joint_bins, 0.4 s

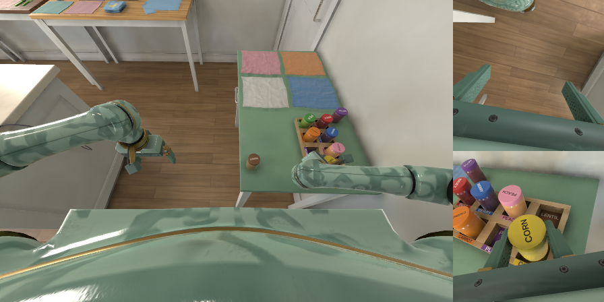R joints 45 56 -95 122 124 146 78, 335 -386 906, 41 -72 -56, -87 -50 0, 48. L joints 53 60 -71 131 100 -110 103, 322 242 964, 0 0 -100, -1 100 0, 110. Torso joints 416. Base. Head 0 62. Camera 106 0 1434, 47 0 -88, 0 -100 0

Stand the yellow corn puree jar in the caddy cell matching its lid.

127 126 128 125 128 128 129 88 128 128 128 128 128 128 128 255 128 128 128 128 128 128
